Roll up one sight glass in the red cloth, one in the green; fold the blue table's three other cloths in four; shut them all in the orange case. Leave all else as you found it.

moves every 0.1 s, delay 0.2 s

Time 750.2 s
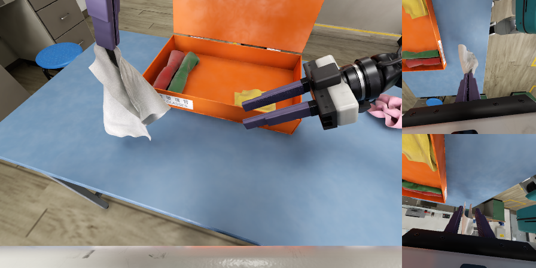C555 R523575317415552508491501400038e631520259 L466536318470595505482500402002e421476278 E500555

R488497499502505505500 L499499501501487499500
R488497499502505506500 L499499500500487499500
R489497499502505506500 L500499500500487500500e506498499
R489497499502505506500 L500499501500486500500
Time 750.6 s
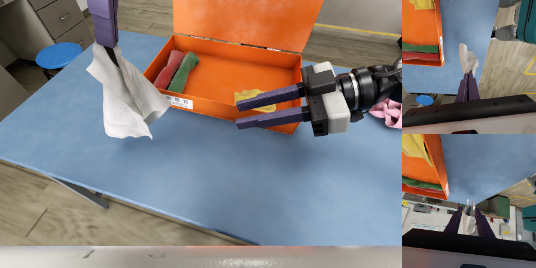C555 R519574316412546515485502401038e632522258 L466535318470595501498501400002e423474277 E500555

R489497498502505506500 L500498501501486499500
R488497498502505506500 L500499500501487499500
R489497498502504506500 L500499500500487500500
R489497499503504506500 L501499501500486500500
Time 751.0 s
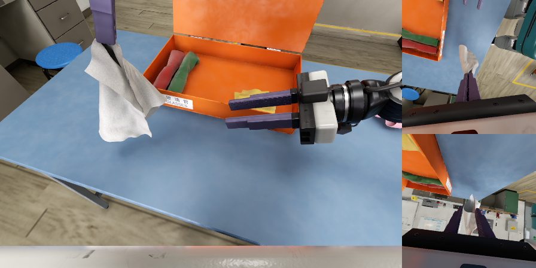C555 R514572316410537523477504403038e632526257 L466535319471596496518501402002e424474277 E500555

R489497499502505506500 L501499501500486499500
R489497498502505506500 L500499501501487499500
R489497498502505506500 L500499500501487499500
R489497498502505506500 L500498501500487500500
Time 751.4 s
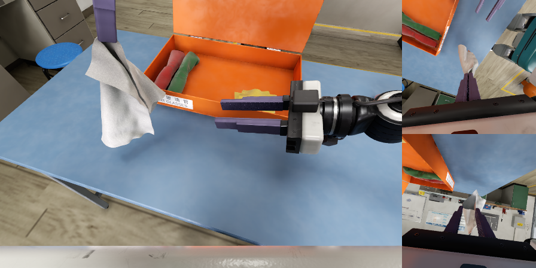C555 R509571315409529530470504405038e632531258 L466534319474596490538501408002e426474278 E500555

R490497499502505506500 L500498501500486500500e504498499
R489497498502505506500 L500499501500486499500
R489497498503505506500 L501499500501487499500
R489497498502505506500 L500499501501487500500
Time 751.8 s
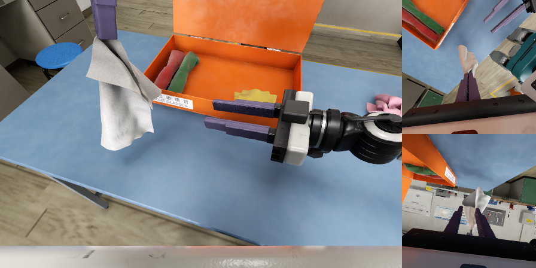C555 R504570314409520538462504407038e632541258 L466534319477596486556501417002e427474278 E500555

R490498499502505506500 L501498501500487500500
R489498499502505506500 L501499501500486499500
R489497498502505506500 L500499501500486499500
R489497498502505506500 L500499501500487499500
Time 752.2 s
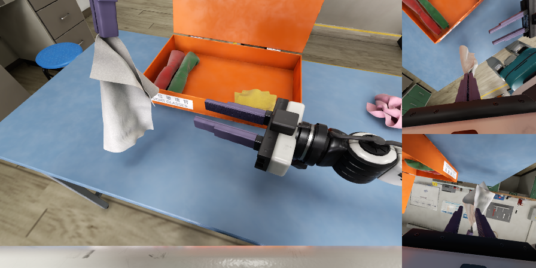C555 R500569314411510545455504411038e629553257 L466533320481596482571501430002e427474278 E500555

R490497498502505506500 L501499501500487500500
R490497498502505506500 L501499501501486500500
R491497498502505506500e486528495 L501499501501487500500
R491497499502504505500e486526494 L501499501500488499500
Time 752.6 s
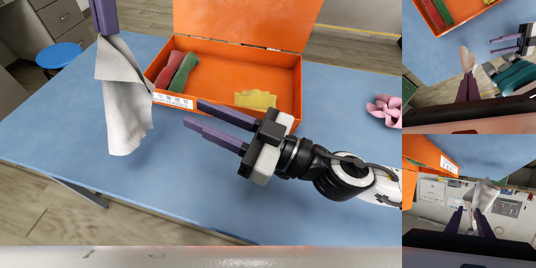C555 R495568313414501552448502414038e625564257 L467533320486597479584500446002e427474278 E500555

R493498499502504504500e488521496 L501499501500490499500
R495499499501503503500e491514497 L500499501500493500500
R497499499 L500499500500496500500
R498499500500500501500 L500499500500498500500
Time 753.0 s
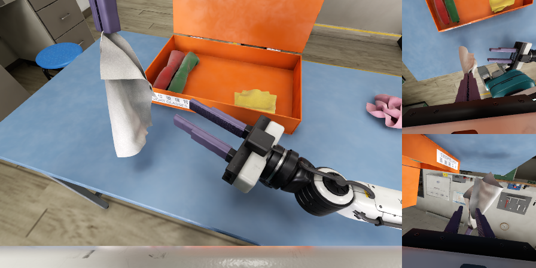C555 R491566313418493557443501418038e619575255 L467533320491597477593500462002e426474278 E500555

L500500500
hold
hold
hold
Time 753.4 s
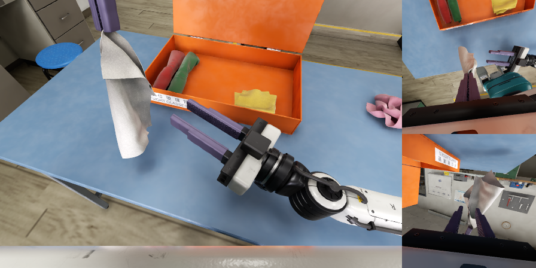C555 R490566312419491558442500419038e618577255 L467532321492597477594500466002e426474278 E500555

hold
hold
hold
hold
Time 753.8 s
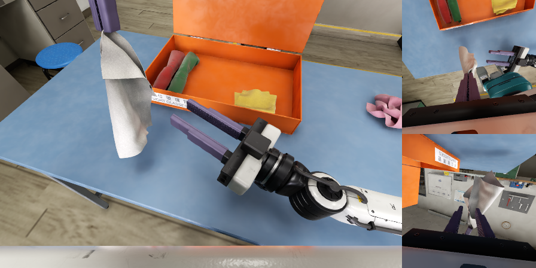C555 R490566312419491558442500419038e618577255 L467532321492597477594500466002e426474278 E500555

hold
hold
hold
hold
hold
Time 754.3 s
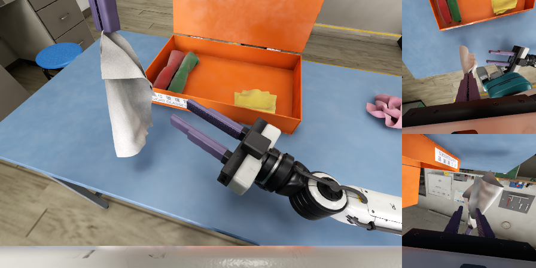C555 R490566312419491558442500419038e618577255 L467532321492597477594500466002e426474278 E500555

hold
hold
hold
hold
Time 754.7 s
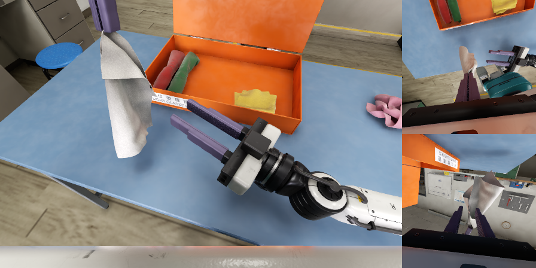C555 R490566312419491558442500419038e618577255 L467532321492597477594500466002e426474278 E500555

hold
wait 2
R499501501501500500497
R497501503501500501500
R494501505501500502500
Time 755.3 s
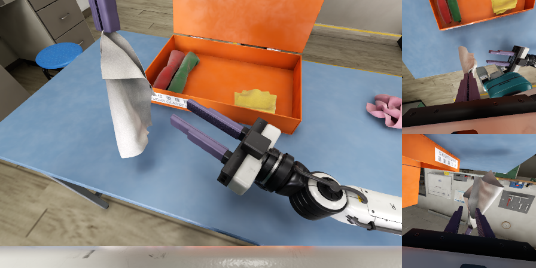C555 R490566312419491558442500419038e618577255 L467532321492597477594500466002e426474278 E500555

R492502507502501503500
R490504509503501503500
R489504511503500504490
R488503511503500504500
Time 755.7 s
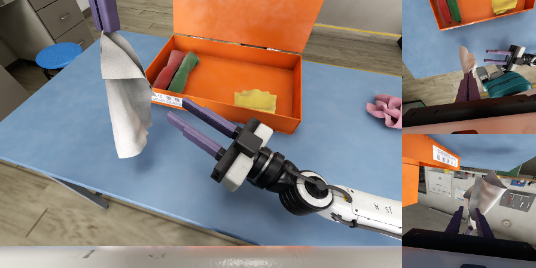C555 R487567315420487558441500419035e614581254 L467532321492597477594500466002e426474278 E500555

R488503511503500504500
R489502510502500503500
R491502508501500502495
R491500507501501501500
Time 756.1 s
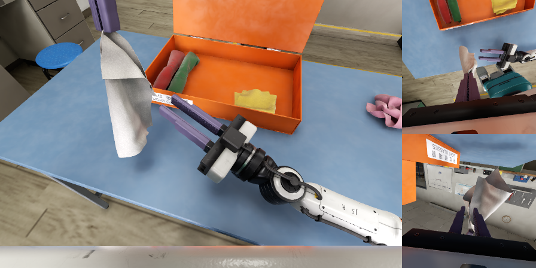C555 R482569320421479557442500419025e605591251 L467532321492597477594500466002e426474278 E500555

R492499506
R492498506e495499512
R493498506e496498512
R493498505e496498511
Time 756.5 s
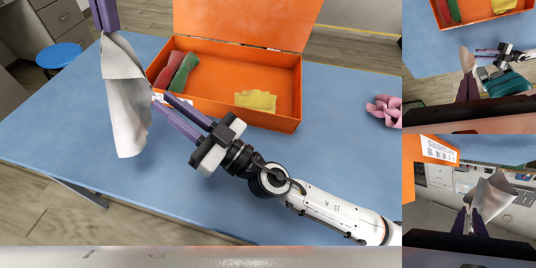C555 R478568323421478558441501419020e599595254 L467532321492597477594500466002e426474278 E500555

R494498504500500500497e496498509
R496499502500499500497e498499506
R498500502e499499503
R499500501500500500500e499499502
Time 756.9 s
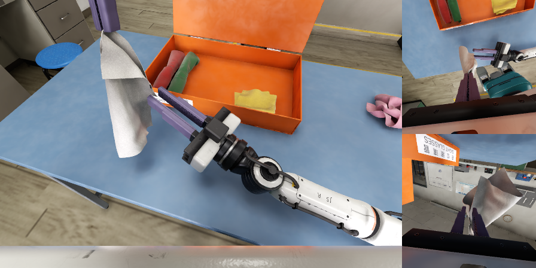C555 R475567325421478557441500419020e597594257 L467532321492597477594500466002e426474278 E500555

R500500500500500500497e499500500
hold
R500500500
hold
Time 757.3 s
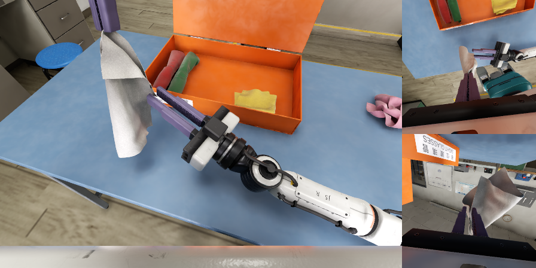C555 R475567325421478557441500419017e597594258 L467532321492597477594500466002e426474278 E500555

hold
hold
hold
R500500500500500500483
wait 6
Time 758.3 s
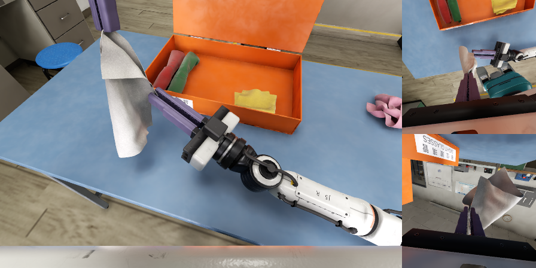C555 R475567325421478557441500419002e597594258 L467532321492597477594500466002e426474278 E500555

hold
hold
hold
hold
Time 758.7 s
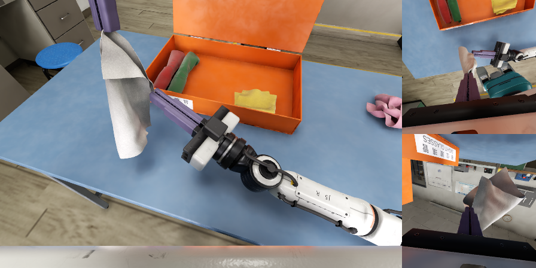C555 R475567325421478557441500419002e597594258 L467532321492597477594500466002e426474278 E500555

hold
hold
hold
hold
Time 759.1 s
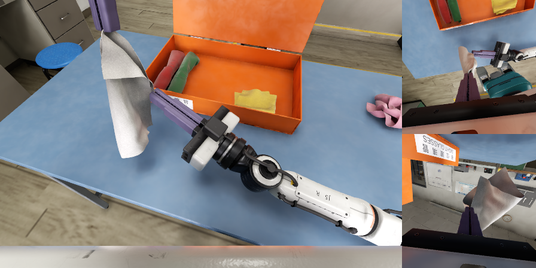C555 R475567325421478557441500419002e597594258 L467532321492597477594500466002e426474278 E500555

hold
hold
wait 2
R501500500500500499500 L499500500501501500500
R502499500499499498500 L499501501501502499500
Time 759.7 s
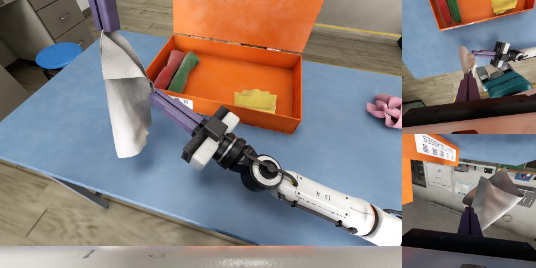C555 R475567325421478557441500419002e597594258 L467532321492597477594500466002e426474278 E500555

R503499500497497496500 L499502502502504498500
R504500500496495493500 L498503502503506498500
R506500499495493491500 L497503503504508498500
R508500499495493490500 L497503503505509498500
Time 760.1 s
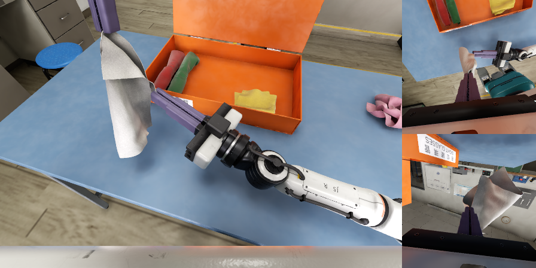C555 R476567325418483555444501417002e600589262 L466533321492598479592499461002e425474277 E500555

R508500499494493490500 L497503503505509498500
R508500500494493490500 L497503504504509497500
R508500499494492490500 L497503504504509497500
R508499499494492489500 L497504504504510498500
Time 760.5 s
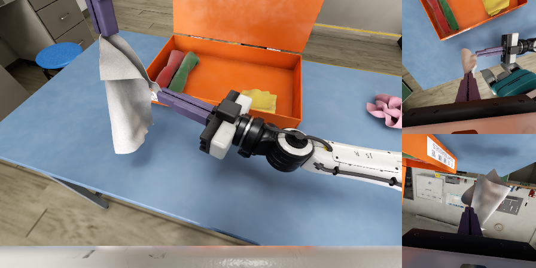C555 R479567325412499547453501412002e611570274 L465534322493599487586500449002e420473275 E500555

R508498498495493489500 L497503503504510498500
R507497497495493489500 L497503503504510497500
R506496495496493489500 L497503503504511497500
R506494494497494488500 L497503503503512497500
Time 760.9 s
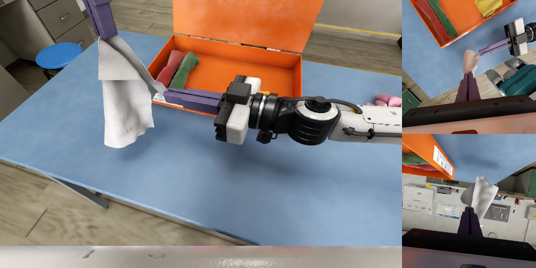C555 R483567324409517537462500407002e616546280 L464536324495600494578500437002e416474274 E500555

R505494493497494488500 L497503504502512497500
R505494493496493488500 L497503503502513497500
R506493493497493488500 L497503503502513497500
R506493493497493488500 L498503503502512497500
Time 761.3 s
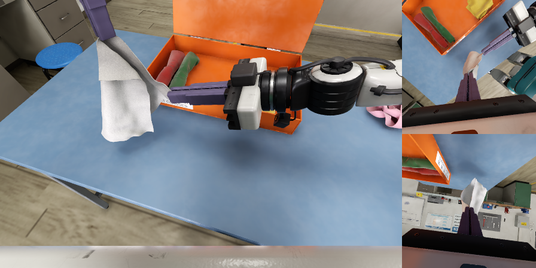C555 R485564321410534527472501404002e615520282 L463537326500600499565499424002e410476274 E500555

R506493495497494488500 L498503503502511497500
R506492500498494488500 L497503503502511498500
R505492504498494488500 L497503503502510498500
R505491507499494487500 L497503503501509498500e494503499
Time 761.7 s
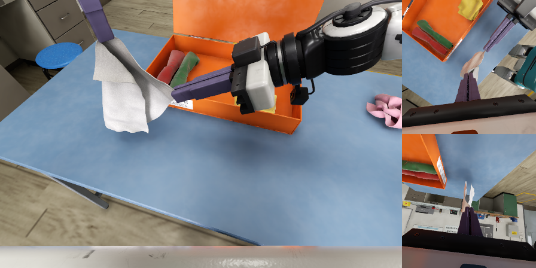C555 R488561319415550517481500402002e606495278 L461538327504600502550500414002e406479274 E500555

R505491509499494487500e469470491 L497504504501509498500
R505490511499494488500e473479495 L497503504501509498500
R506490513499494488500e476486498 L497503503501509499500
R506490513499495488500e478490501 L497503503501508499500
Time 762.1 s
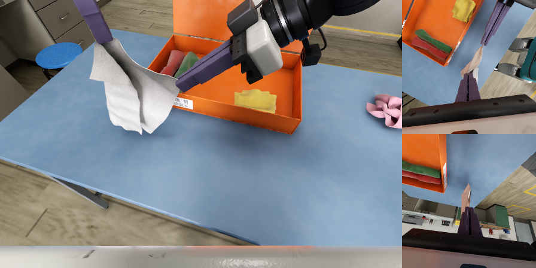C555 R491557323426567507491501400002e590476274 L460540329508600503536500407002e402482274 E500555

R505491512499495488500e479493503 L497504503500508499500
R504490511500495488500e479495504 L497504503500508499500
R503489511500495487500e479497505 L497503504500507499500
R502488511500495487500e479499507 L497503503500507499500
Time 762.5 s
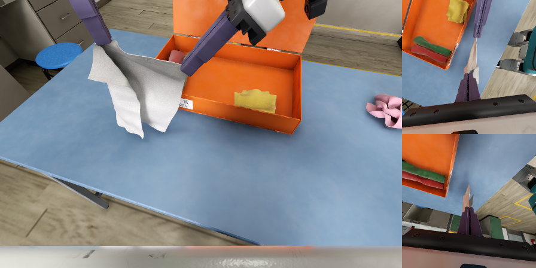C555 R494553328440580501499500400002e581473274 L459542330510600502524500403002e400484275 E500555

R501488510500496487500e478501508 L497503503500507500500
R501489510501496488500e478502508 L497504504500506500500
R500489509501497489500e481503508 L498503503500505500500
R500491507501497490500e484505508 L498502503500504500500
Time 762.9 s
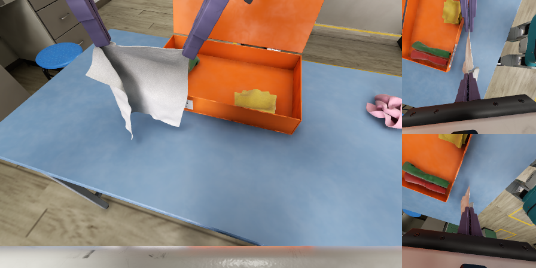C555 R494548332455589498505500400002e574473277 L458543331510599502515500401002e400485275 E500555

R501494505500498493500e489505507 L498501502500503500500
R501496504500499496500e494504505 L499501501500502500500
hold
hold
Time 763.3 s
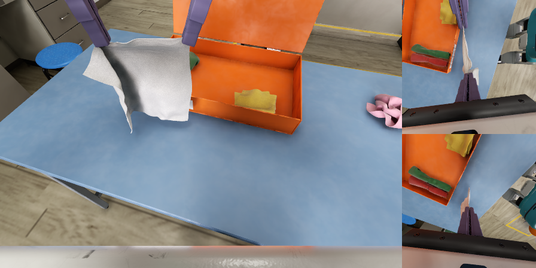C555 R494544335466594497508500400002e567475280 L457544332511599501510500400002e400486276 E500555

hold
hold
hold
hold
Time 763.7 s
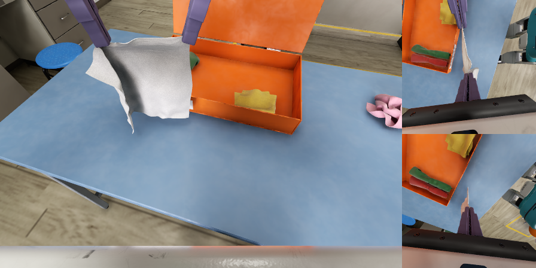C555 R494544335467594497508500400002e566475281 L457544332511599501510500400002e399487276 E500555

hold
hold
hold
hold
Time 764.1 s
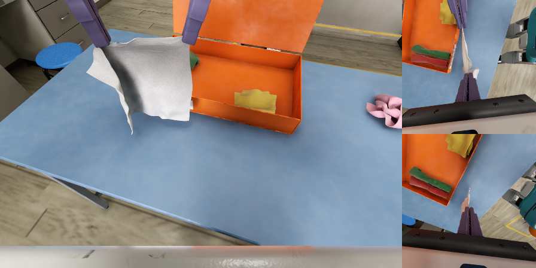C555 R494544335467594497508500400002e566475281 L457544332511599501510500400002e399487276 E500555

hold
hold
hold
hold
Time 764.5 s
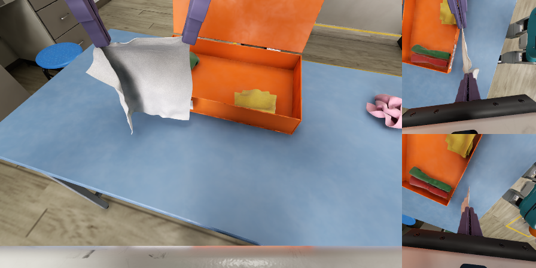C555 R494544335467594497508500400002e566475281 L457544332511599501510500400002e399487276 E500555

hold
hold
hold
hold
hold
